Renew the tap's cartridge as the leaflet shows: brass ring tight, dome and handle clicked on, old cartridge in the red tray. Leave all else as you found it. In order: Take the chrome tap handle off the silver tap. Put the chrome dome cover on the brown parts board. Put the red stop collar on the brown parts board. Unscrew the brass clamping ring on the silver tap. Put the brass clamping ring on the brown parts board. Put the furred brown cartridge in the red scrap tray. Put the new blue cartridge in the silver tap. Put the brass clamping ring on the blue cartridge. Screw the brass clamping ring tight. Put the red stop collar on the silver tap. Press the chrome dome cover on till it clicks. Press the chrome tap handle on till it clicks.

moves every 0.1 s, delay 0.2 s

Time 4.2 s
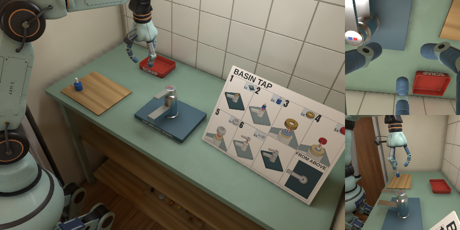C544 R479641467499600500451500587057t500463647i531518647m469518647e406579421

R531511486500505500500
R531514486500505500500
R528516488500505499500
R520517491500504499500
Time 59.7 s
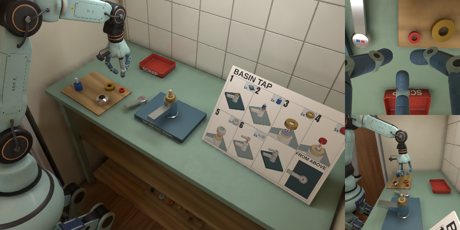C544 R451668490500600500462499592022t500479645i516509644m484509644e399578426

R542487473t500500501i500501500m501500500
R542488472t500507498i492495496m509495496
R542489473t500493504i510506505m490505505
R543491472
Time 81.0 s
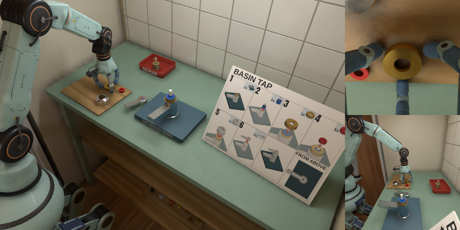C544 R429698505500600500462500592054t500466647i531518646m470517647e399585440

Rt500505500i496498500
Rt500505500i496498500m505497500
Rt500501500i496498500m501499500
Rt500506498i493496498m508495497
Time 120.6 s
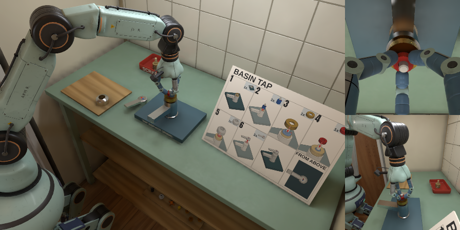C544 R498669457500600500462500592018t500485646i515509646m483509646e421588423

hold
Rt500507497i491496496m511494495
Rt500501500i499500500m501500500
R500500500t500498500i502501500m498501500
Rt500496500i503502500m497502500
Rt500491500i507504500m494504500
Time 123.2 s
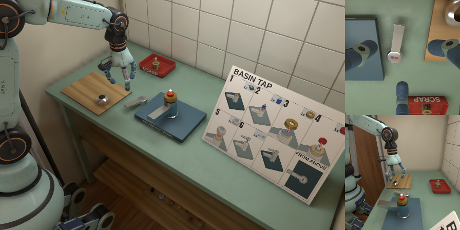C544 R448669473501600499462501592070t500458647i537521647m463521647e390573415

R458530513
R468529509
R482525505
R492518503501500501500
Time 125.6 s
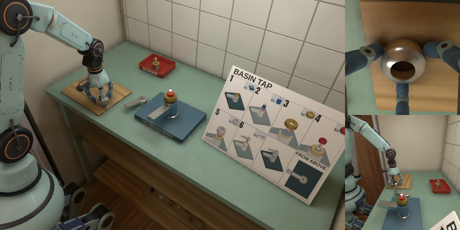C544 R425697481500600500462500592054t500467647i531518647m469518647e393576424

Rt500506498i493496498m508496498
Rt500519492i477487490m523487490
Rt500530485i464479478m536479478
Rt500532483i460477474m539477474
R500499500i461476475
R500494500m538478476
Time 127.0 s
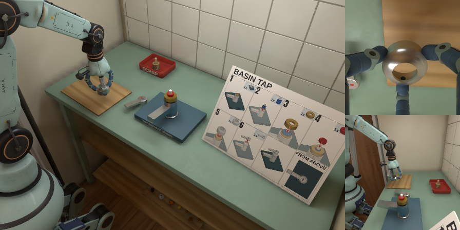C544 R432678479500600501462500592047t500471646i528518646m472517646e389572415

R548479487
R549481486
R550483485
R550486485
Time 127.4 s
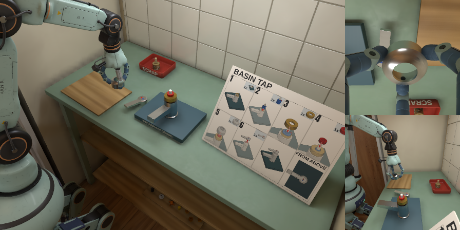C544 R452667472499600501462499592047t500471646i528518646m472517646e394574417

R551487485499500499500
R551488485
R551490486i462475475
R550494486
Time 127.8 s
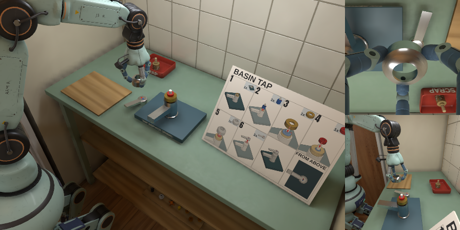C544 R474661465499600500462500592047t500471646i528518646m472517646e404578420

R546499487
R535503490
R522507493
R510506497
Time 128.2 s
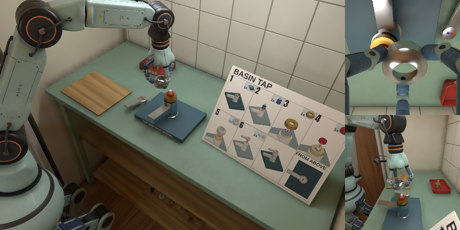C544 R494659459499600500462500592047t500471646i529518646m472517646e418586422

hold
hold
hold
R501507499
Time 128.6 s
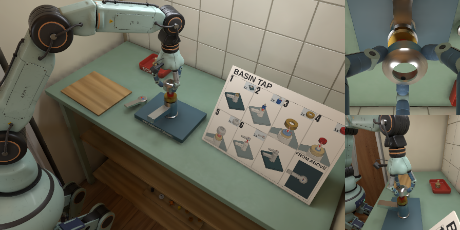C544 R498661458500600500462500592047t500471646i529518646m472517646e420587422

R502515498
R501521498
R500524499
R500521500
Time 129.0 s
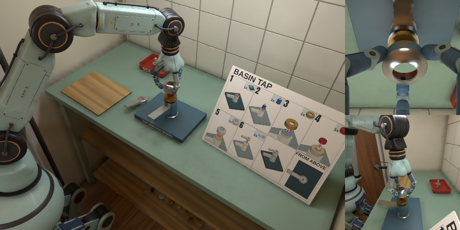C544 R499665457500600500462500592047t500471646i529518646m472517646e421588423

R500517500
R499513500
R500510500
R500510500
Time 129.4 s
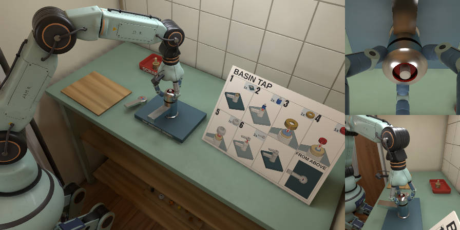C544 R499674457500600500462500592047t500471646i529518646m472517646e422589423

R500513500
Ri462477476
hold
hold
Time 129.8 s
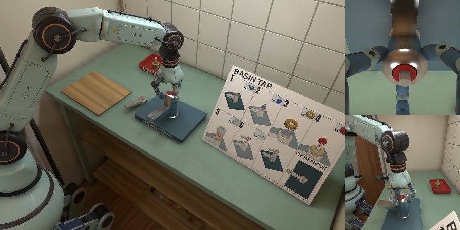C544 R499675457501600501461500592047t500471645i528518645m472516645e422589423

R500506500
R500501500
R500499500
R500496500
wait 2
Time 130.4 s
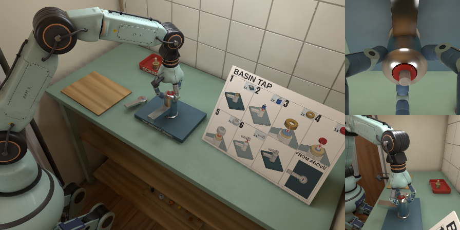C544 R499674457500600500461500592047t500471645i528518646m472516646e422589423

R500498500t500524489i470481484m530483484
Rt500509498i489493497m511494497
R500490500t500499500i501500500m499500500
R500480500t500497500i502502500m497501500
R500469500t500496499i503502499m496502499
R498467501t500498500i499499500m501500500
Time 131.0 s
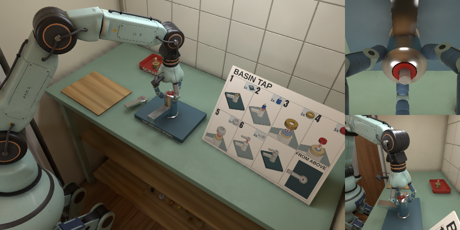C544 R499672457500600500462500592051t500469646i530519647m471517646e421588423

R490477507500502501500i498498500m501500500
R481492515500504501500t500500501m502499501
R472506522500505500500i499498501
R467515526500506500500
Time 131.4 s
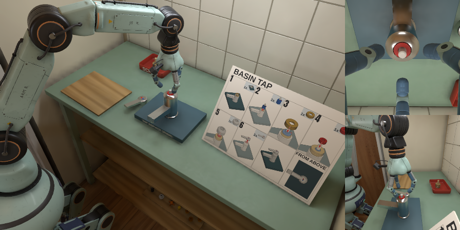C544 R496660459500600500464500593052t500467646i530518646m470517646e417586423

R466520527500507500500t500499500
R467524526500507500500
R468527525500506500500
R470529523500506501500
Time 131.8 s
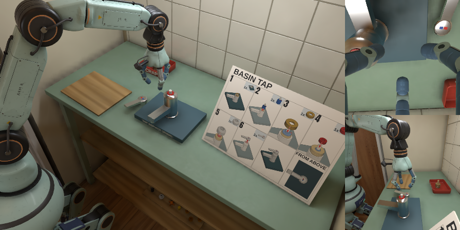C544 R482667471500600500473500596052t500466646i529517647m471517647e411583425

R474532520501506501500
R479533517501506500500
R487527510501504500500
R494519504500503501500
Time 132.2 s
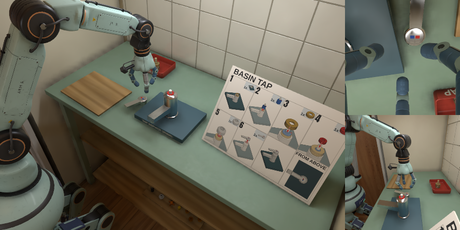C544 R470681480500600500482500598052t500466646i529517647m471517647e409584429

R498510501
hold
hold
hold
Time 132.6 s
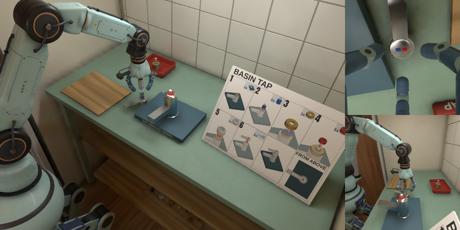C544 R468688482500600499485501599052t500466646i529517647m471517647e410585431

R501509500
R501518499501501500500
R501523499
R500523500
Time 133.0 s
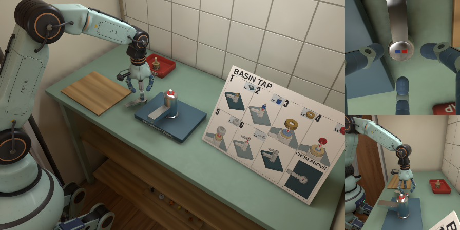C544 R468691482499600500486500599052t500466646i529517647m471517647e411586432

R500517500
R500509500
hold
hold
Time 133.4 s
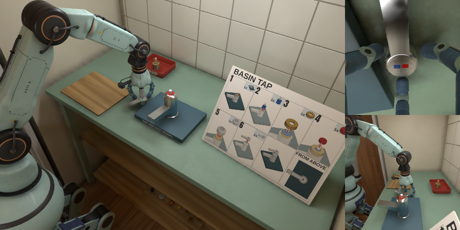C544 R468699482499600500486500599052t500466646i529517647m471517647e413589434

Rt500504500i495497500m504497500
hold
Rt500504500i495497500m504497500
Rt500504500i495497500m505498500
Rt500504500i495497500m505498500
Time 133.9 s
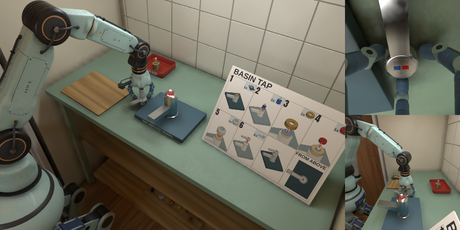C544 R468699482500600500486500599044t500469646i526515647m474515647e413589434

Rt500504500i495497500m505498500
Rt500505498i492496496m507496497
Rt500518493i477487487m523487488
Rt500529485i465480474m535480475
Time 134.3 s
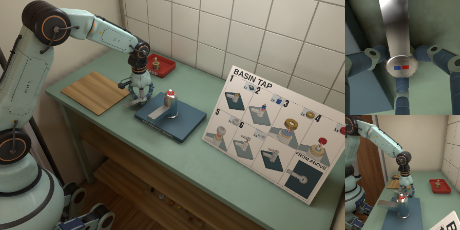C544 R468699482500600500486500599038t500471647i523513648m476514647e413589434

Rt500532482i462478470m538478471
R500499500t500531483i463479471m537479472
R500492500
R500484500
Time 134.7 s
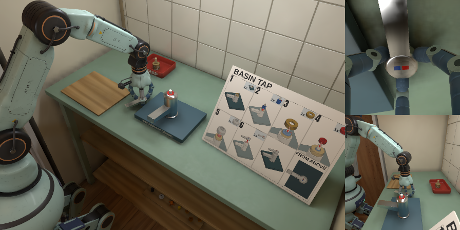C544 R468699482500600500486500599035t500474646i521512646m478513646e413589434

R500475500t500529484m536477473
R501467499
R508459494499498500500
R516456487499495500500
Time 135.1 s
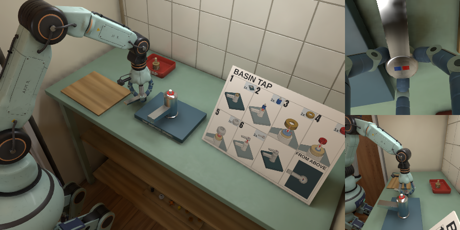C544 R468691482500600501486499599034t500474645i521512646m478513646e410585431

R524458481500494500500
R531463477500495500500
R535468474499495500500
R536472472499494500500
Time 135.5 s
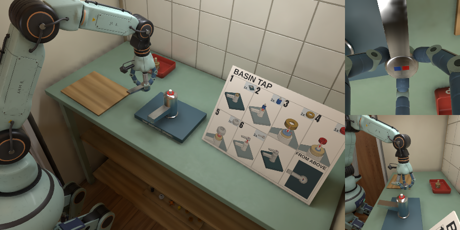C544 R476672476500600501480500598034t500474645i521512646m478513646e410583426

R537476471500494500500
R536481472500495500500
R529491478499497500500
R519500486499498499500
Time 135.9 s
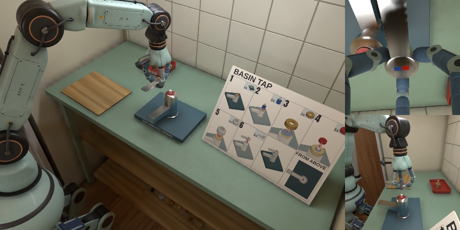C544 R492661463499600501471499596034t500474645i521512646m478513646e417585423

R509503493
R502501498500499500500
hold
hold
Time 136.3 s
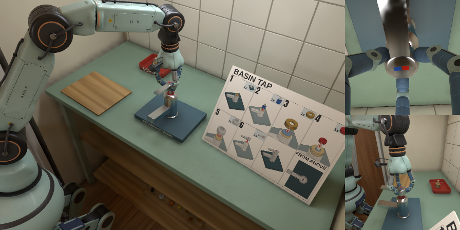C544 R499660458500600500468500595034t500474645i521512646m478513646e420587422

R499502500500502500500
R498504501500503500500i462480472m536477472
R499506501
R500507500
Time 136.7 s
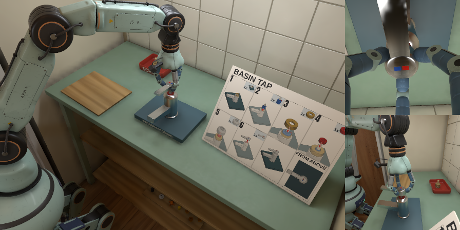C544 R498661458500600500470500595034t500474645i521512646m478513646e420587422

R500508500
R500509500
R500509500
R500509500
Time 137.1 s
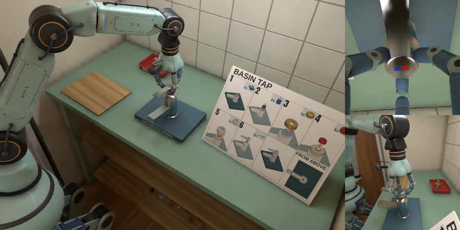C544 R498664458500600500471500596034t500474645i520513646m478512646e420587423

R499510500
R500513500i464479473m537479473
Ri464478472
R500512500
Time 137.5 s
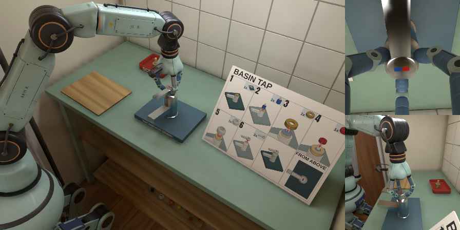C544 R498666458500600500470500596034t500474645i520513645m477512646e420587423

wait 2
R500506500
R500501500
R500499500
R500496500
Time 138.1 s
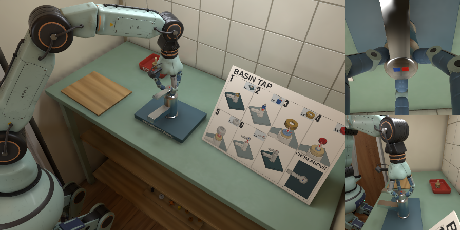C544 R498666458500600500471500596034t500474645i520512645m477512646e420587423

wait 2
R500498500t500523489i471483481m530483482
Rt500508497i489493495m511494495
R500493500t500499500i501500500m499500500
R500486500t500497500i502501500m498501500
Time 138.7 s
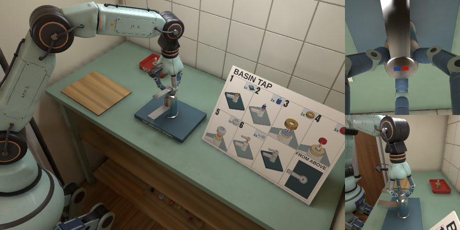C544 R498665458500600500471500596035t500473645i520512646m477512646e420587423

R500475500t500496500i504502500m496502500
R499470499t500497500i504502500m497502500
R495465493t500486501i514508501m488508501
R489463485t500480501i519511500m483511500
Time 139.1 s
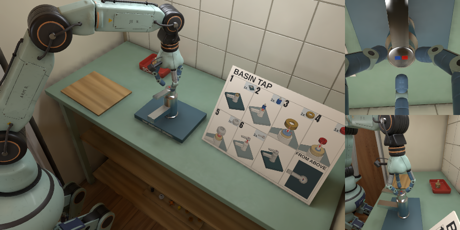C544 R498656458500600500470500596043t500469645i524514646m473514646e419586422

R483466476t500483501i517510500
R479472470i511506500
R478480469t500497500m496503500
R479485471
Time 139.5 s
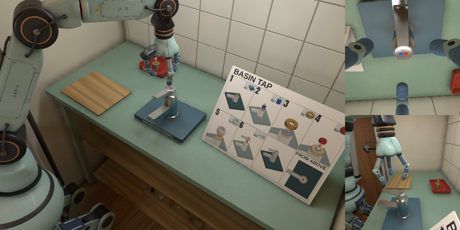C544 R491641448500600501470499596081t500451647i542524646m458524646e410580417

R484490478
R489494485
R495497492
hold
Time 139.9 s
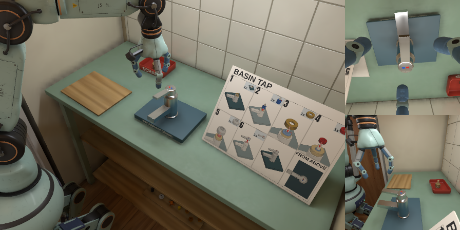C544 R484637439500600501470499596084t500450647i543525647m457525647e401575412

R500500500
hold
hold
hold
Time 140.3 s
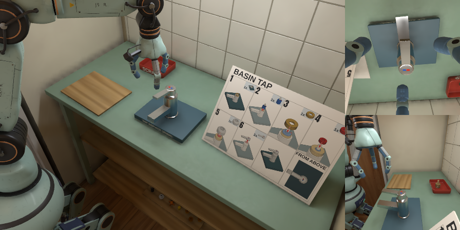C544 R483636438500600500470500596084t500450647i543525647m457525647e400575412

hold
hold
hold
hold
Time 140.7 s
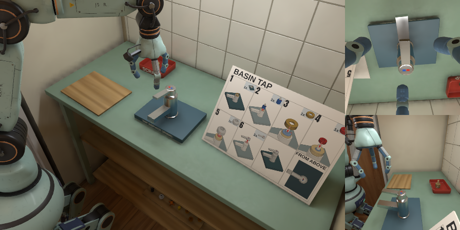C544 R483636438500600500470500596084t500450647i543525647m457525647e400575412

hold
hold
hold
hold
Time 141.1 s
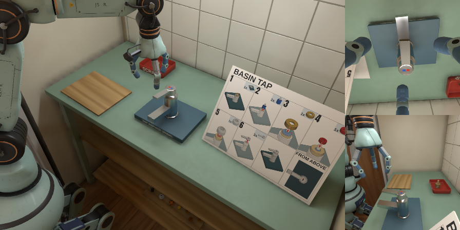C544 R483636438500600500470500596084t500450647i543525647m457525647e400575412

done
